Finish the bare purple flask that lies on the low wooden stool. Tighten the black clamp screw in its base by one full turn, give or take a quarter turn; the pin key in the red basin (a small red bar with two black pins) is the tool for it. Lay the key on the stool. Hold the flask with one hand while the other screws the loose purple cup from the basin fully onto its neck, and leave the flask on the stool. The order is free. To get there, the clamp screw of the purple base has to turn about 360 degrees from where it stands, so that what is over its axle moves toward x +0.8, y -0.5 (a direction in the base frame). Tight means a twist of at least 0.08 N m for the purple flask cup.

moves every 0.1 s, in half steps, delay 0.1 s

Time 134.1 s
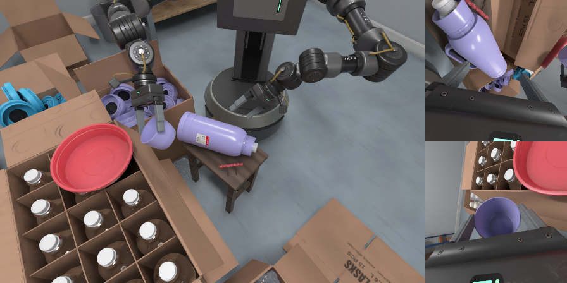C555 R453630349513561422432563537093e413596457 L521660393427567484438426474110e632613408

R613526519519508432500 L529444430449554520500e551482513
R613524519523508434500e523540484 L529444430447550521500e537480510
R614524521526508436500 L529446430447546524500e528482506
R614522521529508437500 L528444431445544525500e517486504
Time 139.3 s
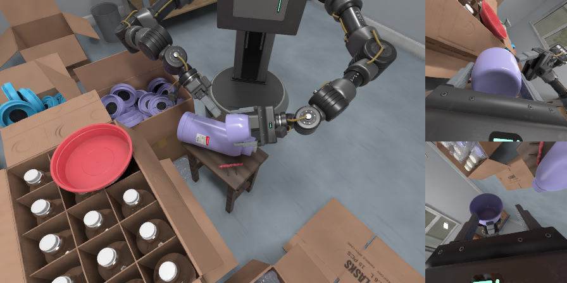C555 R501638374562555444497573568073e418618456 L511638360404526507488436576091e621609405

R565588563449446574464 L526488496521494499500
R562588562454446573500 L525490499522494498500
R563588564455444572500e542508469 L525490499521496499500
R562588562458442573500e555510463 L524490497521496499500
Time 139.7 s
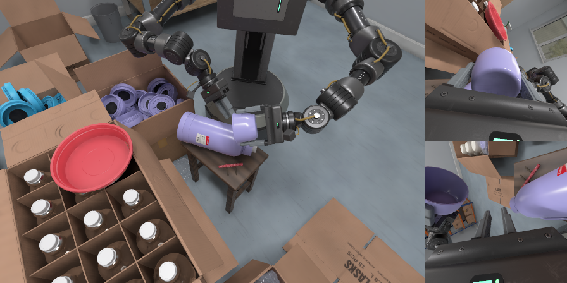C555 R513655386552565444442575532022e423621454 L516636359404526507485426565091e625609406

R562588562461438574500 L524490497521494499500
R561588564465436573500 L524490497522494498500
R551586563472436572500 L527490498522494498500
R535578563475434570500 L528488496525494499500
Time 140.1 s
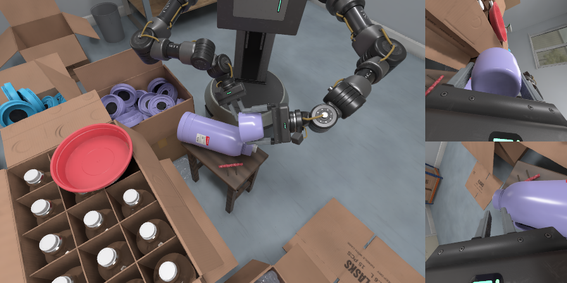C555 R525673398540573445409539485022e435624446 L521635359404526507482417553091e629609407

R506570560478436568500 L533486496529492498500
R478562559479436565500 L537482496534492498500
R448550556481440561500 L545480496538490497500
R418542553485442556500 L549480495543490497500
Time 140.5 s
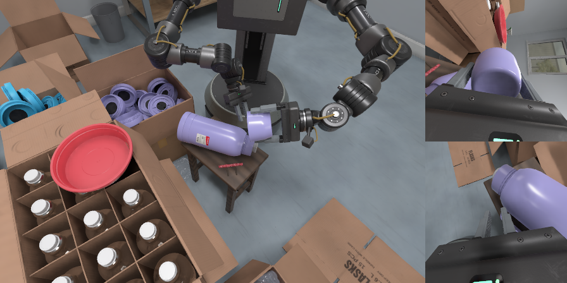C555 R529685408529580448415497448022e446624440 L526632358404526507479410539091e633608407

R398534552489442554500 L552480493546488498500
R386532552492442555500 L552478493547488497500
R408524541494454544500e453482520 L542480495538490497500
R450512522499474524500 L524488497
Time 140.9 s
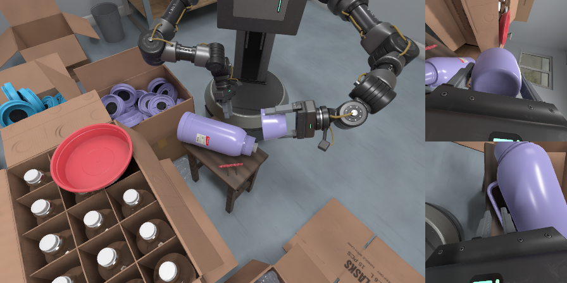C555 R510694420517585450455461420022e438622444 L537628356404526507474403505091e638607409

R485504507
hold
L498500501500500500500
R501502497
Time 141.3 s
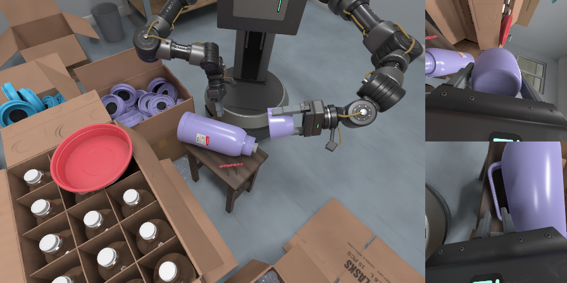C555 R504696423514586451469457415022e434620445 L540627356404526507474404496091e640606409

R505512492499500498500
R508526486
R507536481499500498500
R508536479499500498500
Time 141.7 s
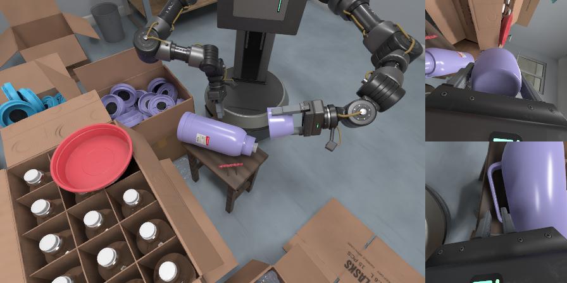C555 R505698422514586451469457415022e434623446 L540627356404526507474404496091e640606409

R508538479
R508538479
R508538479499500498500
R506536480
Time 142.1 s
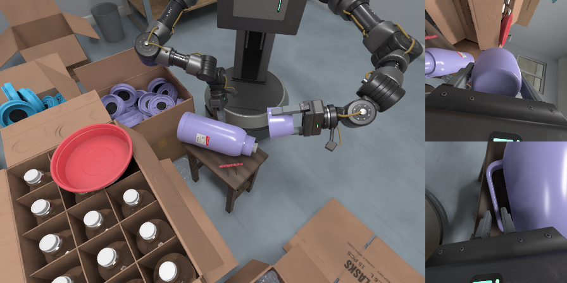C555 R506705417515586451469457416022e433629450 L540627356404526507474404496091e640606409

R503524486
R501510494
hold
hold
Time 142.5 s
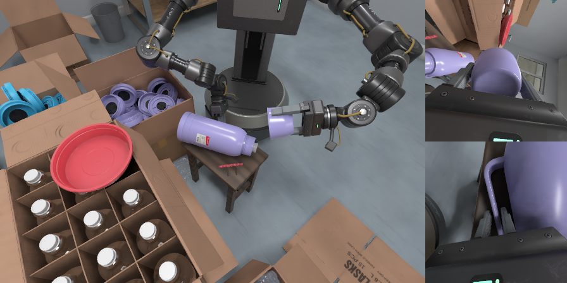C555 R507710415515585450468457416022e433632452 L540627356404526507474404496091e640606409

hold
R500500500500500500478
hold
hold
hold
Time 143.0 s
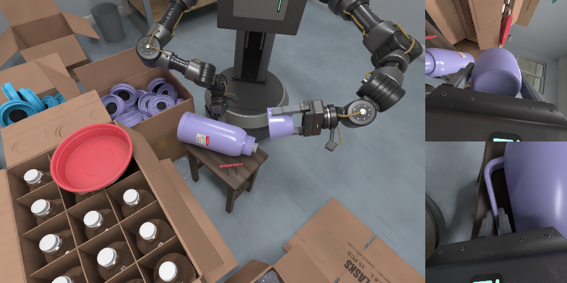C555 R507710415515585450468456416013e433632452 L540627356404526507474404496091e640606409

hold
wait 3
R501468502
R501436502
R500410496 L501498502
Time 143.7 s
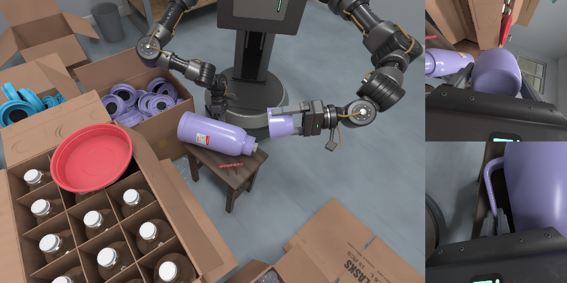C555 R507710415515586451468458415009e433632451 L540627356404526507474404496091e640607409

R498406497496498500500 L503496505503498501500
R489412490493496497500 L507492515512496497500
R478426483492494491500 L512484530526492493500
R459442471491490482500 L518472555545486489500
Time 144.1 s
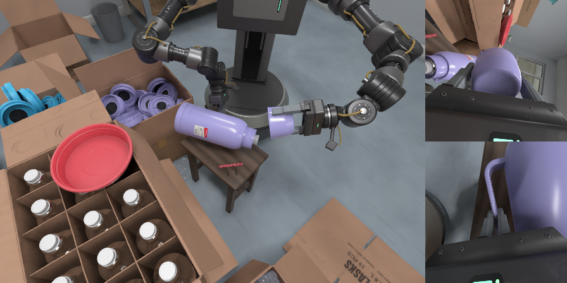C555 R506694415517586452468458415009e433621446 L540626357404526507473404493091e641607410

R447452467489486474500 L523462575560480484500
R443450469484486470500 L525458586569478483500
R454440479482486471500 L522460588569476483500e548490520
R480424498483488473500 L514470579563478484500
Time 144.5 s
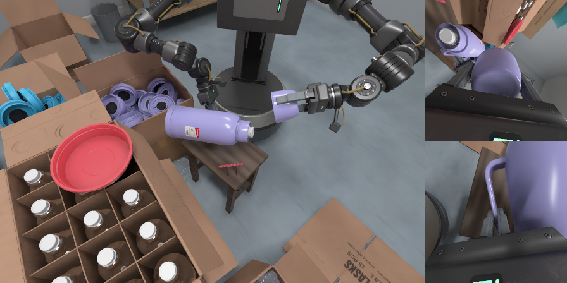C555 R498684410535580450470460414009e414619462 L544620369406533506468416456091e651608414

R504410514485488476500 L504476571557478486500
R519402526486488478500e468470536 L498480565553480486500
R525400532489488479500e470462528 L495482564548480487500
R527398535489488479500 L494482563546478488500
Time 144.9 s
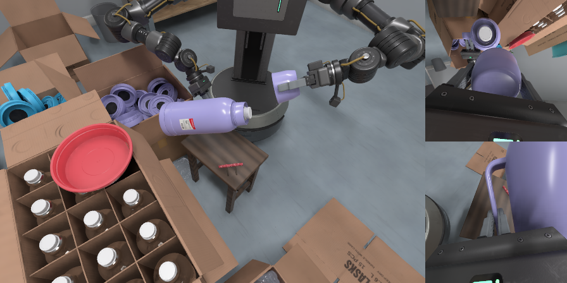C555 R497669411551568448469458415009e404616474 L546615383409541506470444423091e656606417

R527404535490488480500 L494486558544478487500
R519432523 L495490538530486491500
L499496517
hold
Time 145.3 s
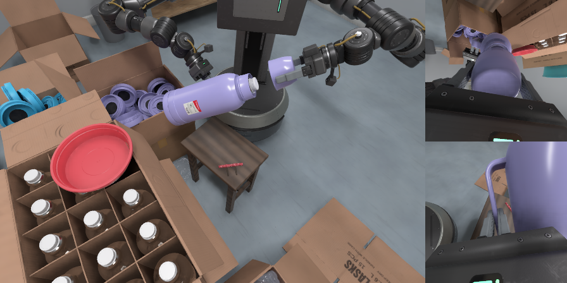C555 R501652418563559449470458414009e400609478 L545612394412547506478470407091e657605417

R499498498496500500500
R500496500
hold
hold
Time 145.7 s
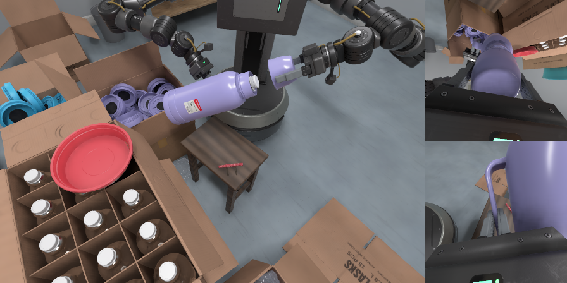C555 R502652418564558449470458414009e400609478 L545612394412547507477471407091e657605416

hold
hold
L478512502502502499500
L456524501503504498500
L444532502
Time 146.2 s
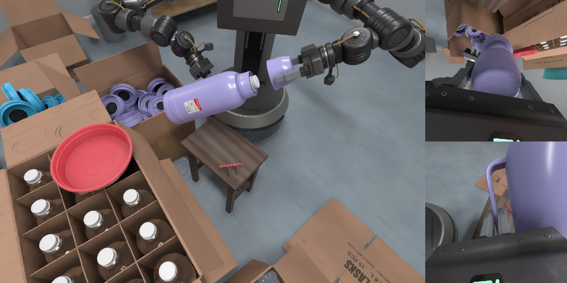C555 R502652418563558449470458414009e400609478 L543614394412547508477471407091e656605416

L451528500502502499500
L462522503
L467518504
L469516503
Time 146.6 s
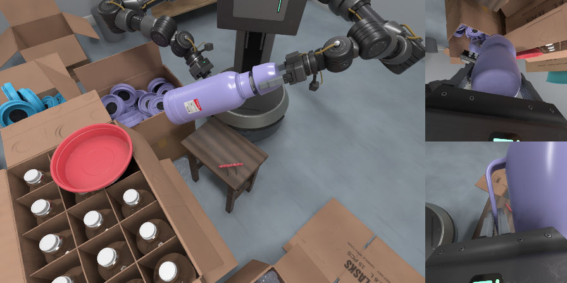C555 R502652418563558449470458414009e400609478 L534619394413548510475473407091e647608412

L469514503
L467514504
L467516504
L467518504
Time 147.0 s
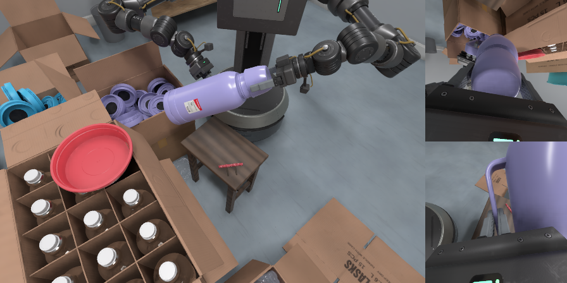C555 R502652418564558449470458414009e400609478 L527622395413548509475473407091e642610411

L467518504
L479512504
hold
hold
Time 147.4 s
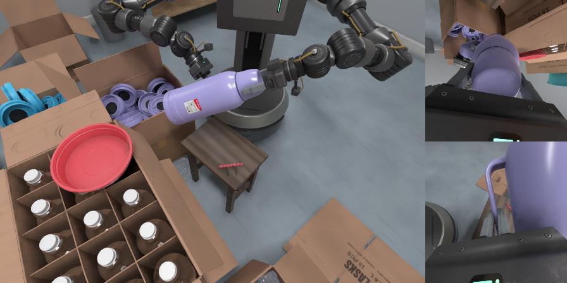C555 R501652418563559450470458414009e400609478 L522625395412547509476472407091e638613410

hold
L499500503
L498500504
L494502506499504498500
L494504506
L494504506501504497500
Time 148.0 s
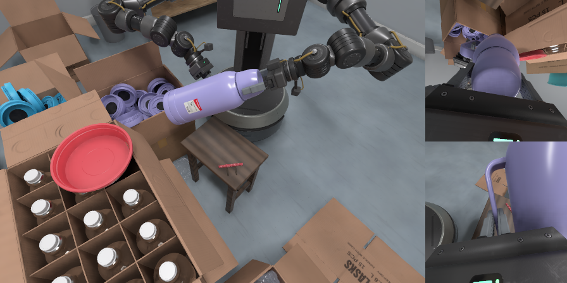C555 R501653418563559450470458414009e400609478 L522625395413548509475472407091e637612409

hold
hold
hold
L496504505469520503500
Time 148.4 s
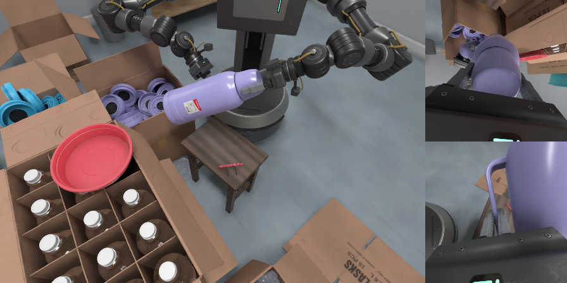C555 R501653418563559450470458414009e399610478 L521625395413548510474472407091e636612409

L493504504437536504500
L493502504416546505500e502476496
L494502506416546505500e502476496
L496502505414548506500e506480499
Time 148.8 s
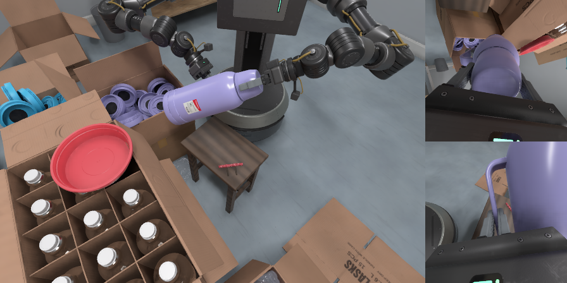C555 R501653418563559449470458414009e399610478 L521625395413549509461444427091e637610409

R503492498 L498502504414548506500
L498502504414546506500
L497502507414546506500
L499502506413546504500
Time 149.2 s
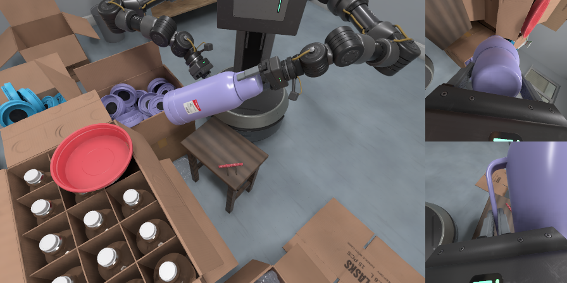C555 R501653418564559450470459414009e399610478 L521625395413549507450415483091e638606409

L498502504415546503500
L498502504413546504500
L498502504413546504500
L500502504413546504500
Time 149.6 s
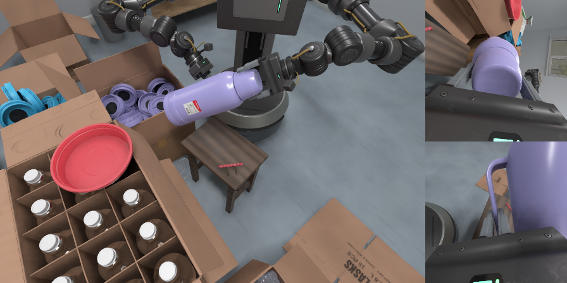C555 R501653418564559450470459414009e400609478 L520625395413549505459421545091e640604409

L499502503413546504500e504482500
L499504503413544504500
L499502503413544504500
L501504502413542504500
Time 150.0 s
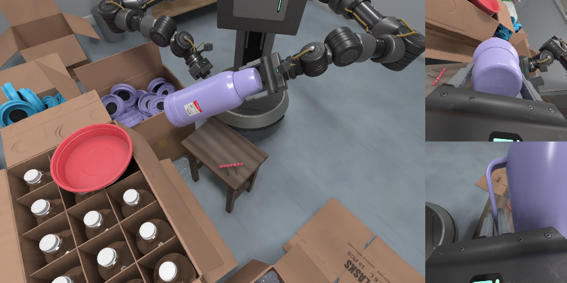C555 R501653418564559450470459414010e400609478 L520625395412547505484459590091e641602409

L500502500414542506500
L499502498422538506500
L499502498430532506500
L499502498439526505500
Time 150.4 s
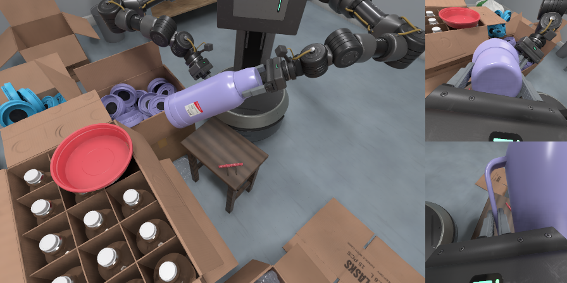C555 R501653418563559450471458414010e400609478 L521625396411546507510505599091e642600409

L499502498448520504500
L497500499457518506500
L497500502460518504500
L498500504473514502500
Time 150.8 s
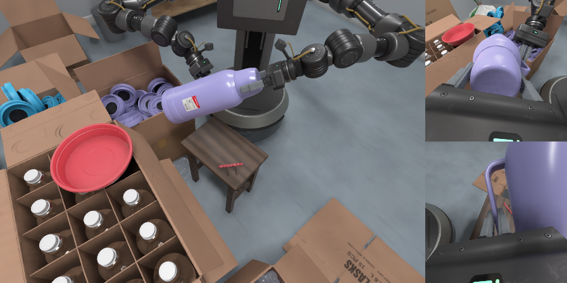C555 R501652417562558447469456416009e400610478 L521625395411545505526541587093e643599409

L498500504
hold
hold
hold
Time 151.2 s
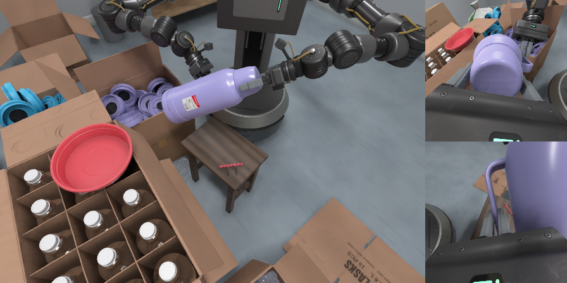C555 R501652418563557447469456416009e399610479 L521625395411545506530549582092e643599409

L498500504493502500518
Le499490498
hold
hold
L501498502
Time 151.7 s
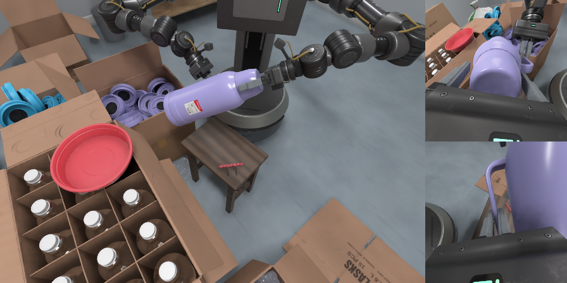C555 R502652418564558450470458414009e400610478 L520626396411545505530550581110e643598409

L503498501498502501500
R500496500494500501500 L522488501
R500496500 L557472497
R500496500494500501500 L585456497
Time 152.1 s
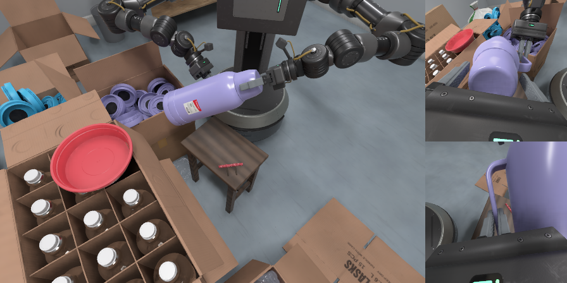C555 R501652418563558449470458414009e400609478 L522624395411545506531551580110e644598410

R501498502 L596450495502498499500
R504516500498504508500 L582458499511494498500
R508540497501508516500 L563468499523488495500
R515566493504512526500 L539482499538482493500
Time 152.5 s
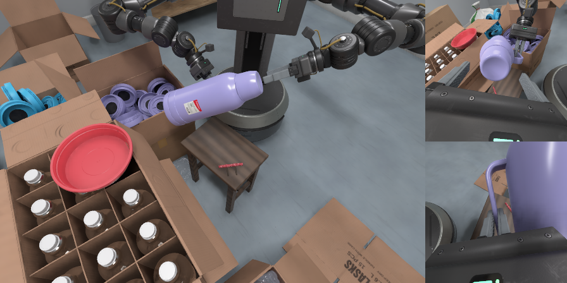C555 R502655418561560448470457415009e400610477 L539616395411545505529548583110e658593416

R518588491507516534500 L521492499550476490500
R521602492510518539500 L506500499556470488500
R521606492511520540500e612504385 L502502499556468488500
R521602492510518539500 L503502501552468489500
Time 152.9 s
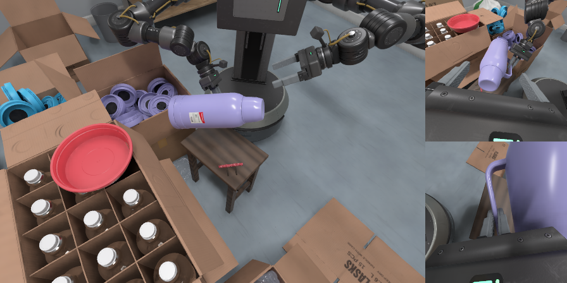C555 R505672416540576448470458415009e412613461 L543615394413550505515516598110e660591418

R516594492508516535500 L501500502546472490500
R511582495505512527500 L499500503534480493500
R508570497500508519500 L498500501523486495500
R502560499497504511500
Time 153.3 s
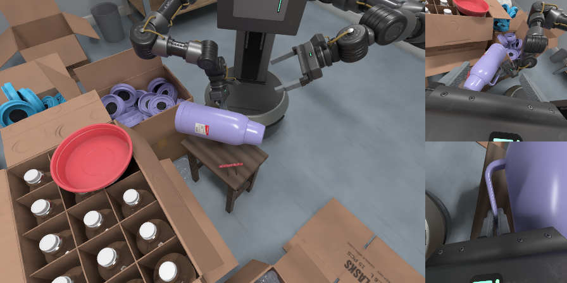C555 R509691414519586452469459414009e433616444 L543615394415553505499488599110e658590417

R500552500 L501498502503498498500
R498548501
R498546501 L501500502500500500500
R498546501 L500500500
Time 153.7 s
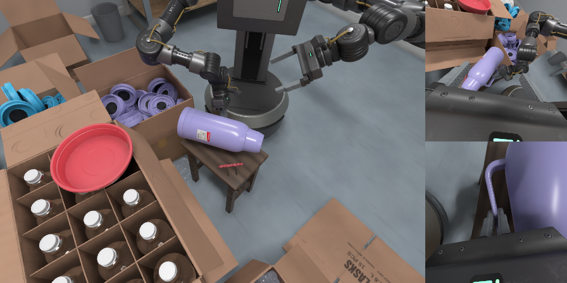C555 R509702414516586452470458414009e436624445 L543615394416554506497484599110e658589416

R498546501
R498536501
hold
hold
